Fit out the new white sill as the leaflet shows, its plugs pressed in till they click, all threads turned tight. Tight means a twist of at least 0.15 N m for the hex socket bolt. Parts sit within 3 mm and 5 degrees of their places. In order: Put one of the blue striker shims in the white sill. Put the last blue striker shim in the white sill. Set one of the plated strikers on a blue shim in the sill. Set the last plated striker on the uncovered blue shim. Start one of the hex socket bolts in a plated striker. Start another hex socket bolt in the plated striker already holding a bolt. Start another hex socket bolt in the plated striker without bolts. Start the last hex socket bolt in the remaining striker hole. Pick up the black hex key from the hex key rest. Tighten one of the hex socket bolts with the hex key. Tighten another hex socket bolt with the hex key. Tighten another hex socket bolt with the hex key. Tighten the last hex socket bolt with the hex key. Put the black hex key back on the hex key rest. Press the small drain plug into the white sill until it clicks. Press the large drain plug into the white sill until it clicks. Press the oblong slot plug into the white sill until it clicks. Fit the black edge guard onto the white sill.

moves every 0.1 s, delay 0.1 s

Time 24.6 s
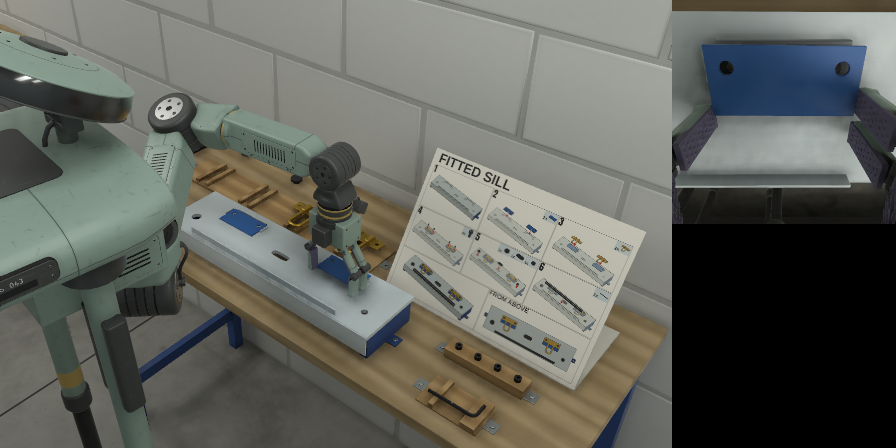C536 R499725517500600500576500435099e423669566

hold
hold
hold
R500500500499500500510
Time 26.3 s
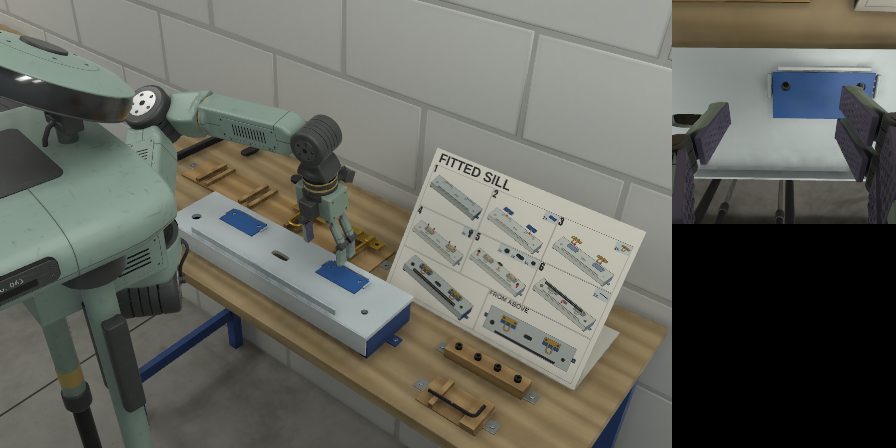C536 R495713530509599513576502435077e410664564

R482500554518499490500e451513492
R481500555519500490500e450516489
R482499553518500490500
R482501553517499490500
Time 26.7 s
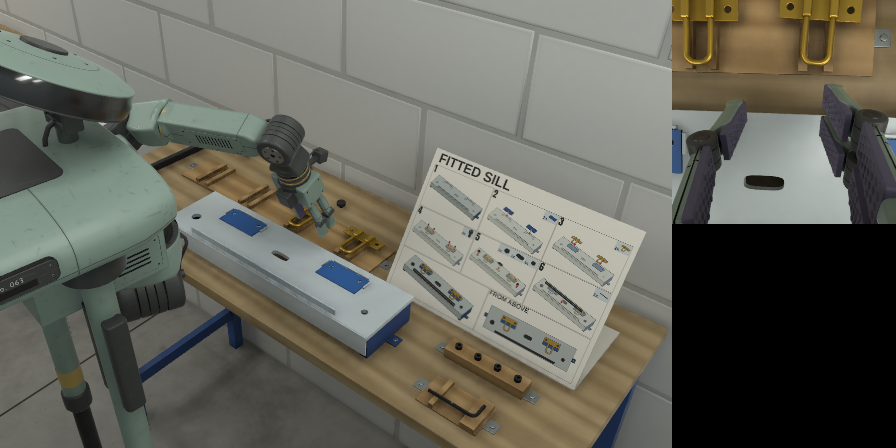C536 R487713552522590537577507437058e389670561

R482511552514499492500
R484520546510500495500
R488522534506500497500
R493518521
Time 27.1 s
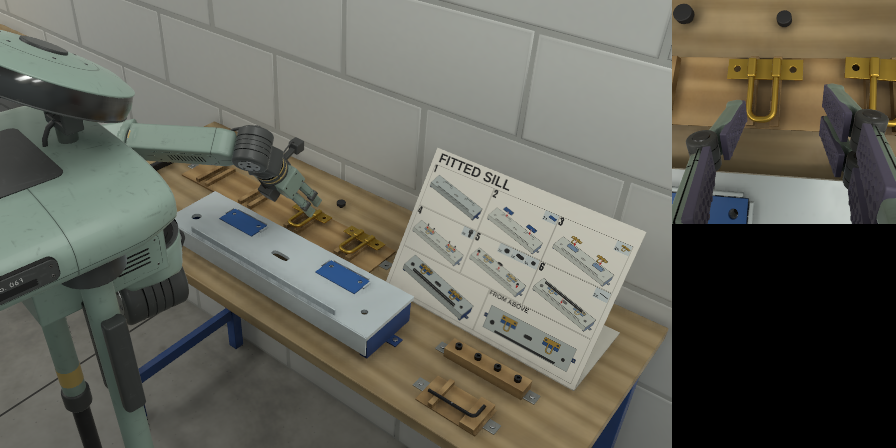C536 R480717573532578554579510439058e372681555

R497510509
hold
R500501500
hold
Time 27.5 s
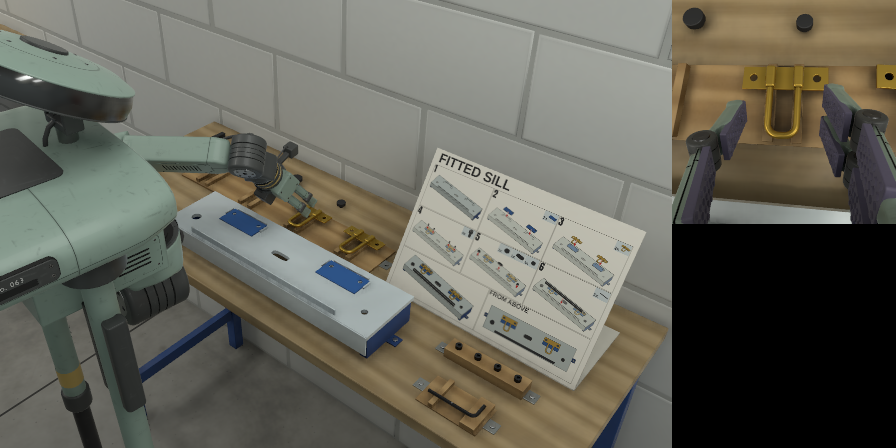C536 R478722579533577555579510439058e369685554

R501501501499500501500
R503502505493500504500
R506505510487500508500
R510507517478501513500
R512509521472501517500
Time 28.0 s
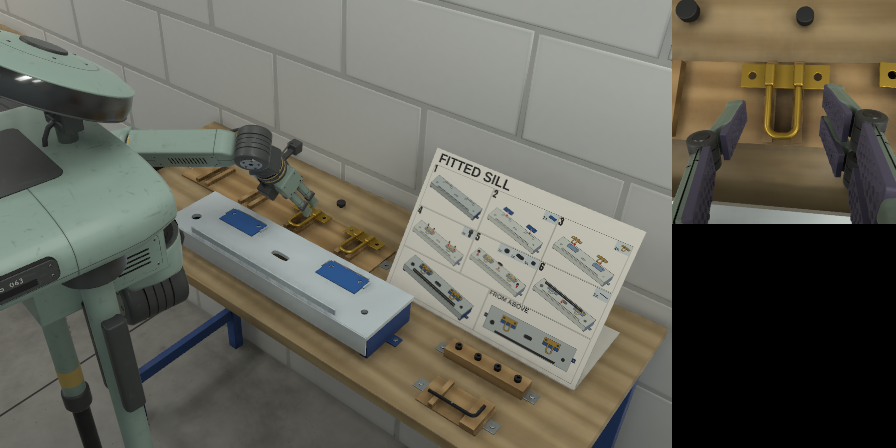C536 R479723581528583548578509439058e372683556

R513508522470501517500
R512509520473501515500
R508514514481500511500
R505519509489500507500
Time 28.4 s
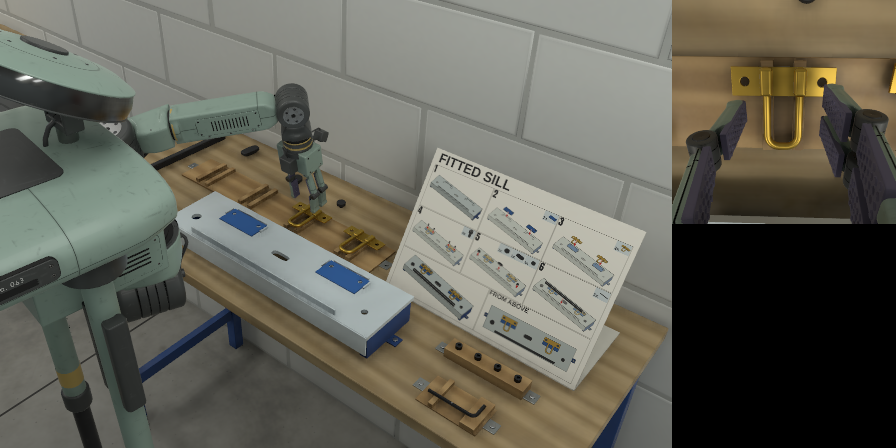C536 R484726589507599510576502435058e393680565

R502520505495500504500
R500517502499500501475
R499510500
R500504500
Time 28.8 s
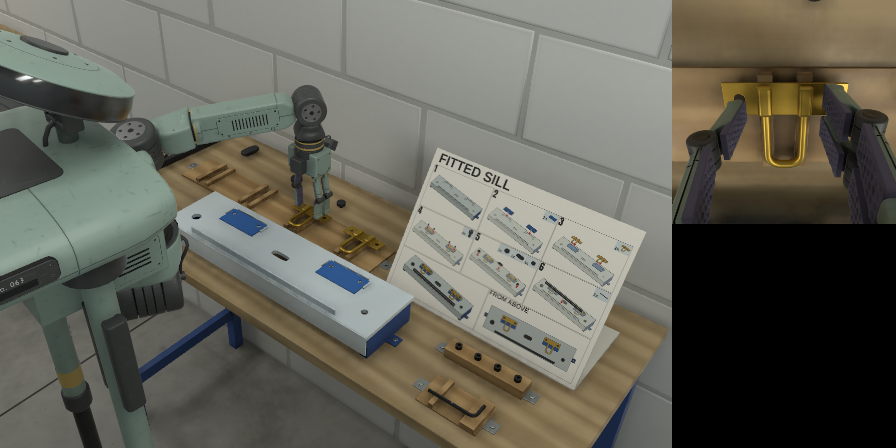C536 R486733592499600499576500435058e400683567

hold
hold
hold
hold
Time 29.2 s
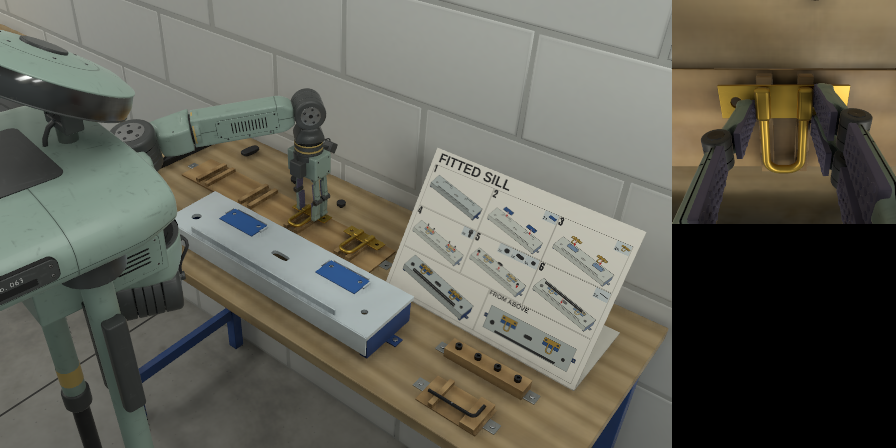C536 R486735592500600500576500435044e399684567

hold
hold
hold
R499487500
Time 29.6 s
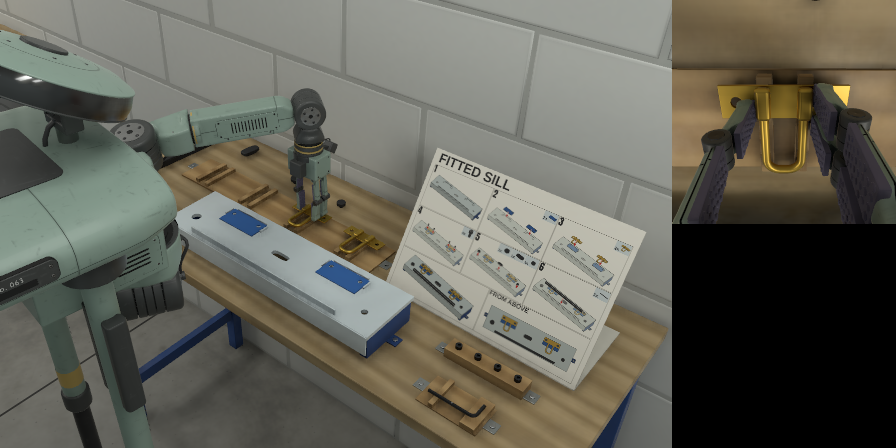C536 R486735592500600500576500435043e399684567

R497473499
R489460493
R478456485
R465464476e465472481
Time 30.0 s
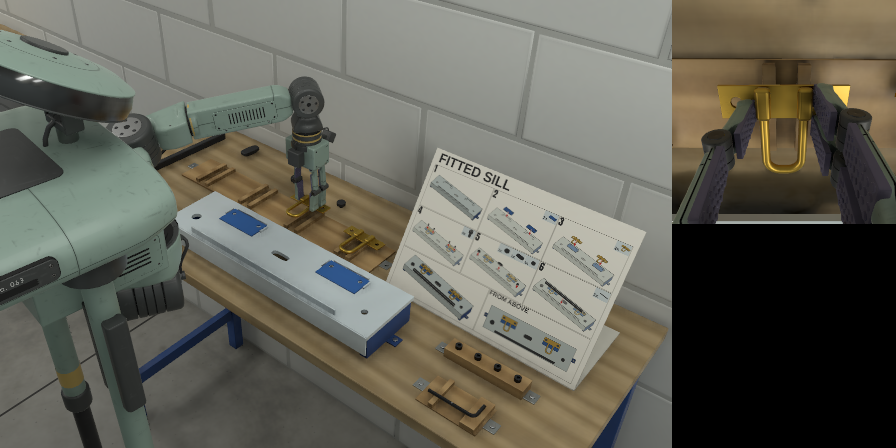C536 R484726591500600500576500435043e398679566

R455478469e453477475
R449487465e449489473
R447490464
R455493470
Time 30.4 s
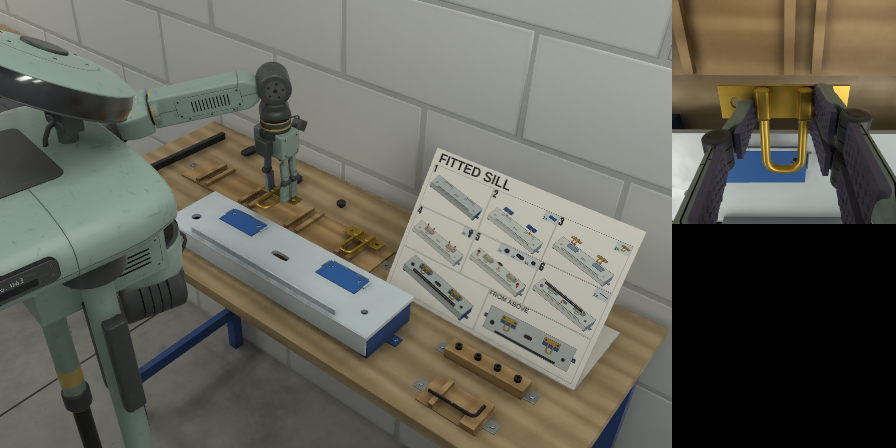C536 R467715579501600501576500435043e380671557

R465495477
R479501485
R489505492
R497505498
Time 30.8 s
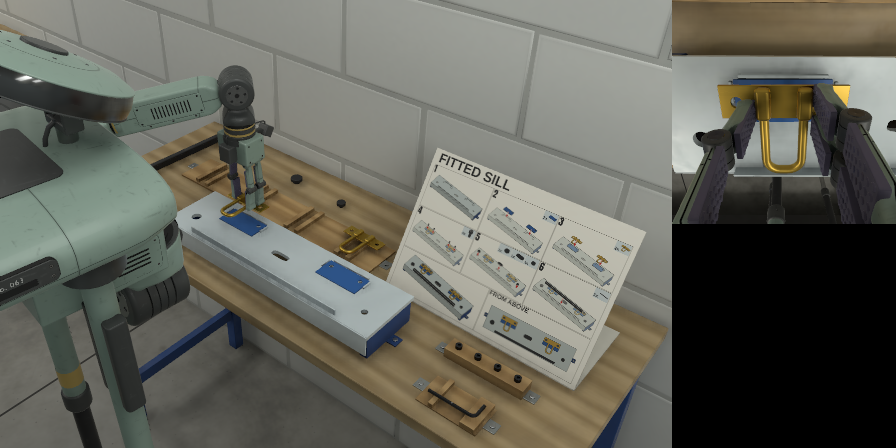C536 R452713569500600501576500435043e366672548

R499502500
hold
hold
hold
R501511500499500501500
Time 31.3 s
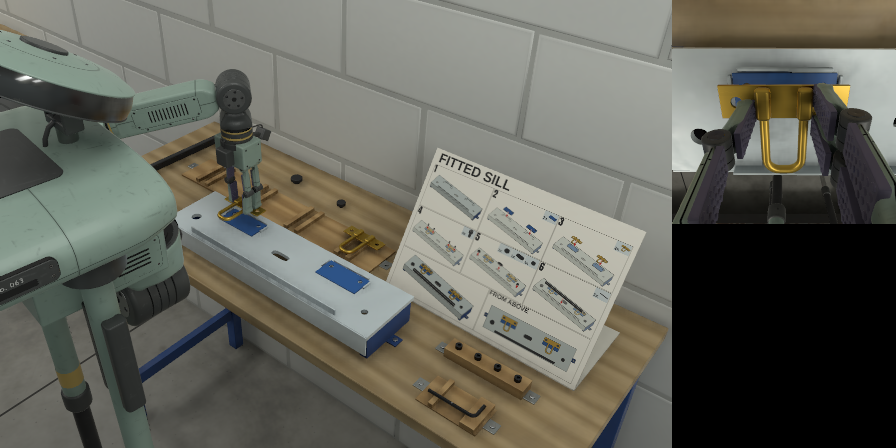C536 R451714569500600500576500435043e365672547

R501521499498501502500
R501523499
R500517500
R500509500
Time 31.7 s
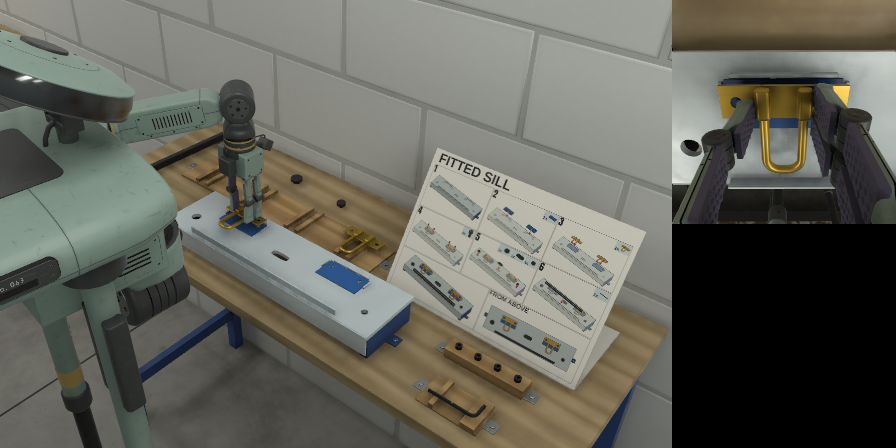C536 R451721568498600498575500434043e365675549

hold
hold
R500500500499500500511
hold
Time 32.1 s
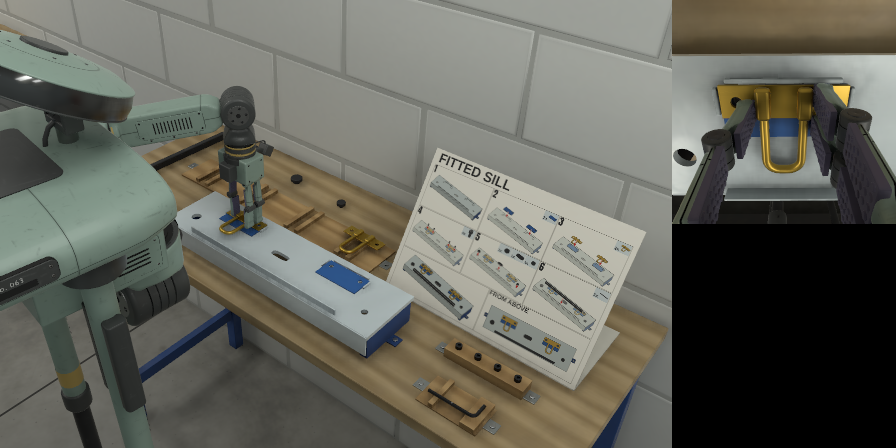C536 R451723568498600498575500434043e365676549

hold
hold
hold
hold
R501489500501500500500
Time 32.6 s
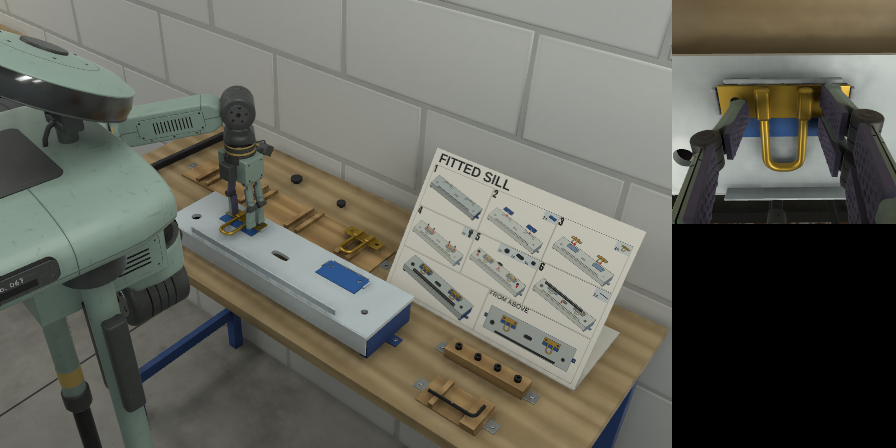C536 R451723568498600497575499434054e365676549

R504478499502500499504
R513475497504500496500
R524479495507500492500
R537488493512501487500
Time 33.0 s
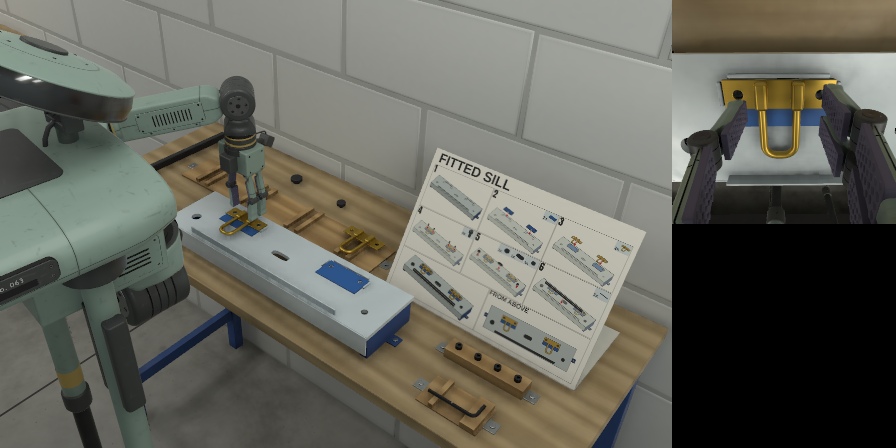C536 R452717568500600499575500434057e366673549

R546496491515501484500
R551500490517501482500
R554500490517501482500
R555499489518501481500
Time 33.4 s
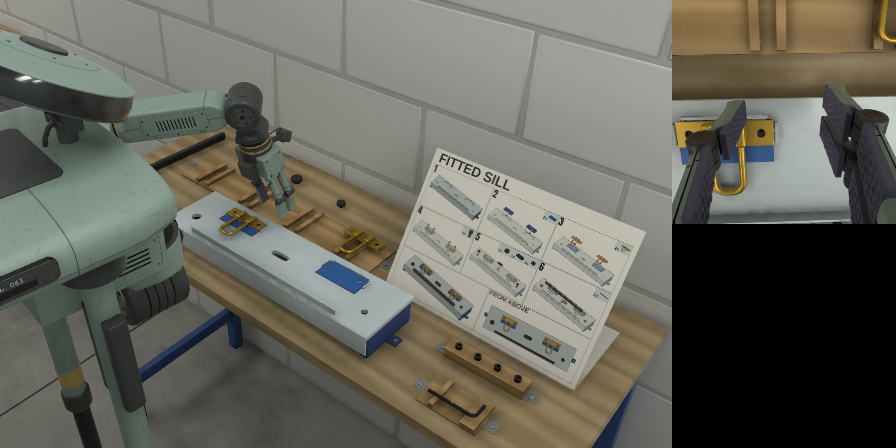C536 R471713564521596520574498433058e369673551

R554501488517501482500e522501515
R552510488514501485500
R549519489510501489500
R537522491505501494500
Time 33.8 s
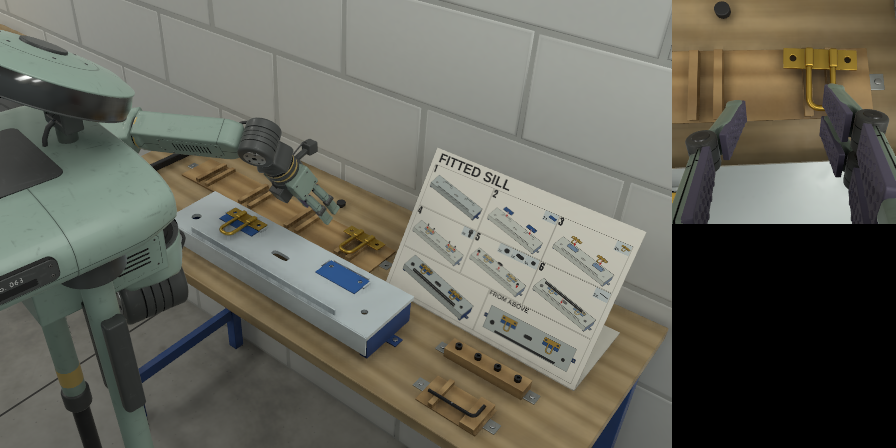C536 R493714560542581540573496431058e379672557

R523518494502501497500
R511511497
hold
hold
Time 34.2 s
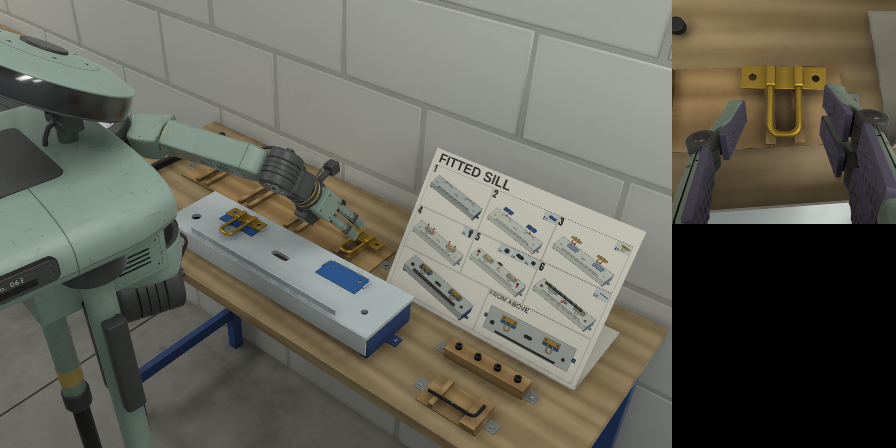C536 R504722557547577543572495430058e390673562

hold
hold
R504502505495500506500
R509505509489500512500
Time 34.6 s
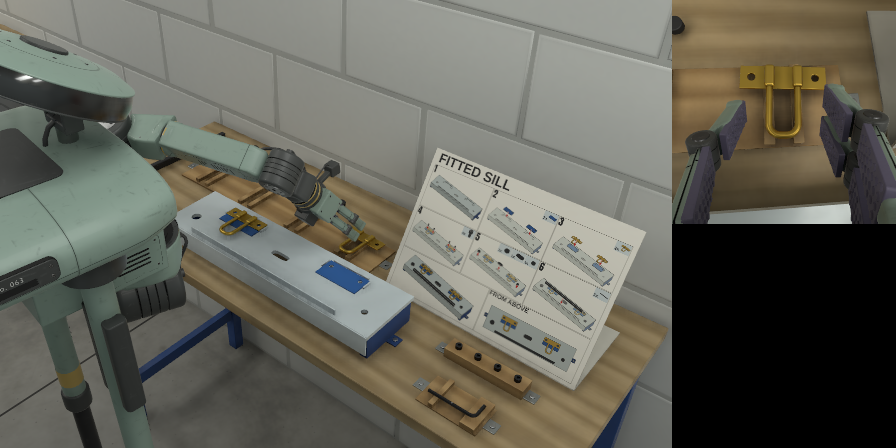C536 R504722557547577543572495430058e390673562

R514507515483500519500
R517509517478501524500
R518508517477501525500
R517509515479501523500
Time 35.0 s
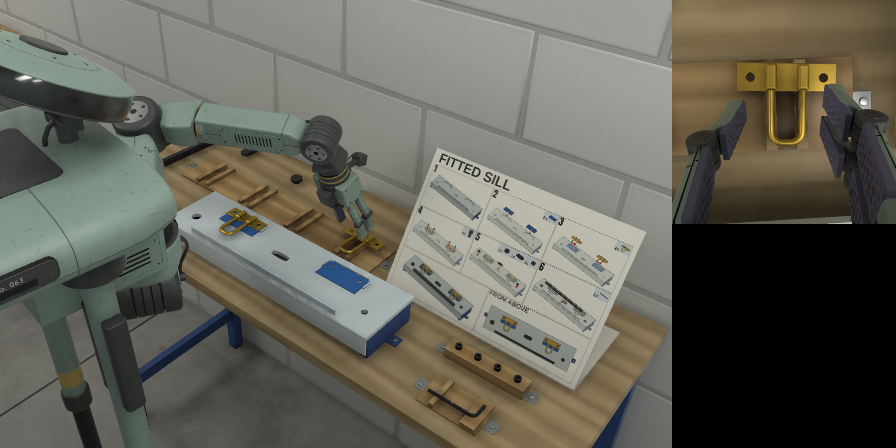C536 R510725563521596519572498431058e404670565

R512514511485500516500
R508519507491500510500
R504520504496500504500
R501516501499500501475
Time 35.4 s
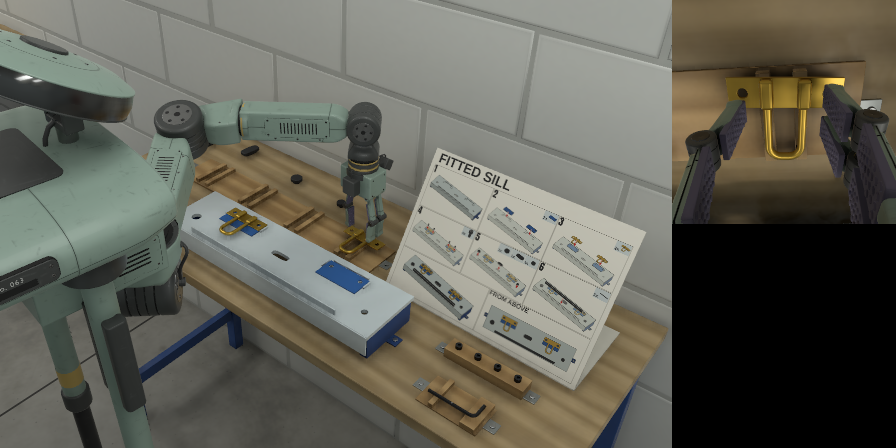C536 R515731567500600500572500430058e424673567

R499510501
R500504500
hold
hold
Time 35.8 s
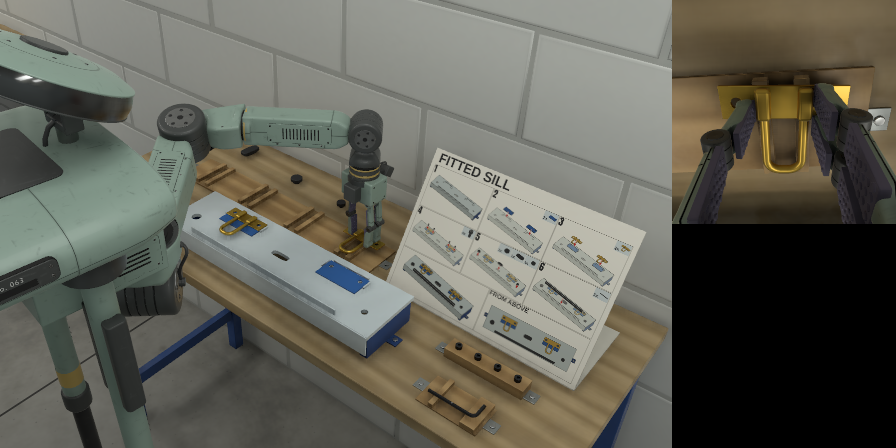C536 R515735567500600499572500430044e425676568

hold
hold
hold
hold
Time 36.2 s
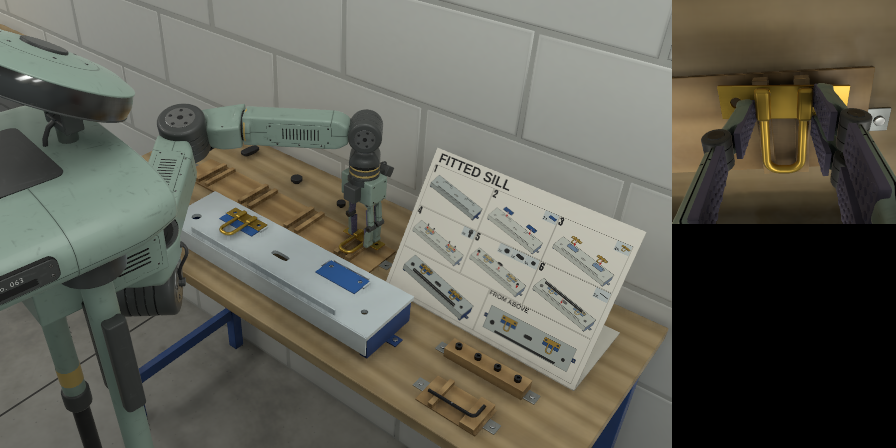C536 R515735567500600499572500430043e424676568

hold
R500489500
R500477499
R498463493501499499500
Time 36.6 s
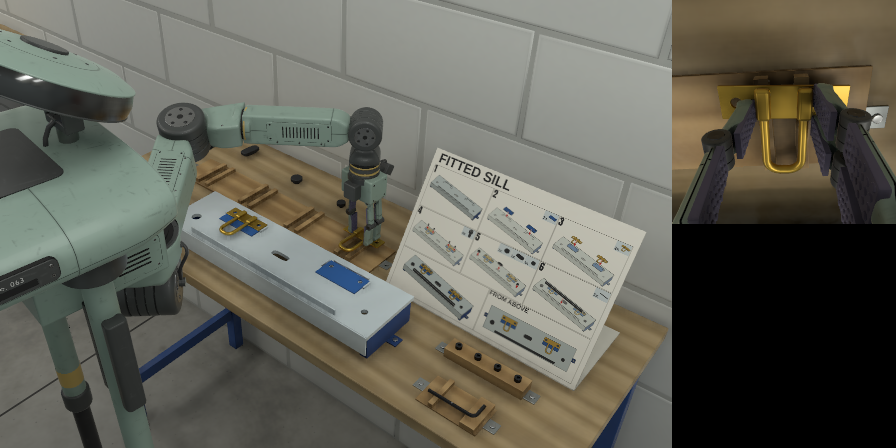C536 R515734567500600500572500430043e424675568

R496458484502499498500
R493464470503499496500e487482494
R491477459504499495500
R488486448503498496500e487493497
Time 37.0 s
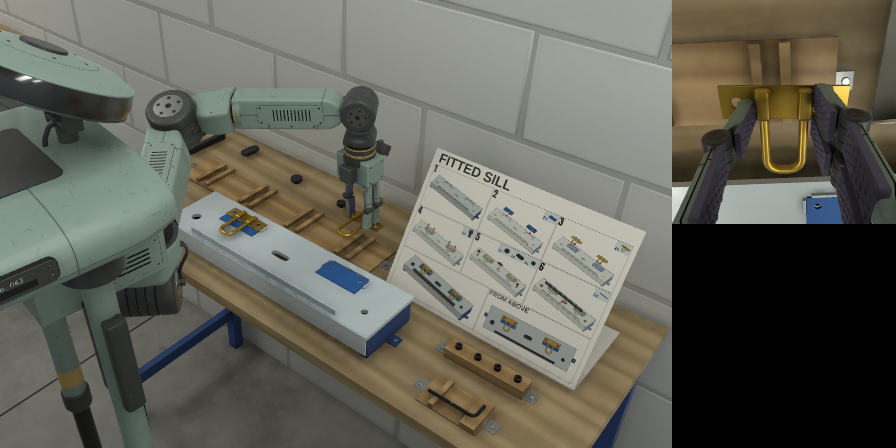C536 R513719561503600502573499431043e422667565

R487490443501498498500e496502501
R486493443498498501500e505502501
R487494446496498504500
R488495454495498506500
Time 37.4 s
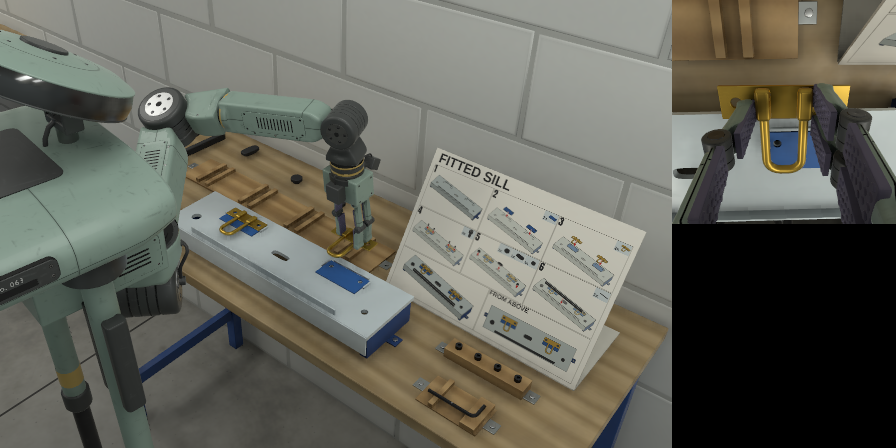C536 R507713536506600505575498433043e419666565

R492497465496499505500
R495502478497500504500
R498506490498500502500
R499505497
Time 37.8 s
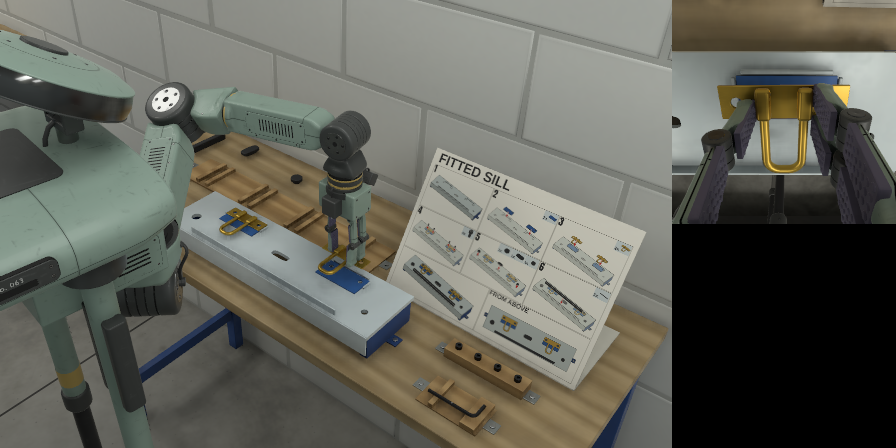C536 R504713523500600501575501434043e423662563

R500502499
hold
hold
R501510500498500501500
R501520500497501502500
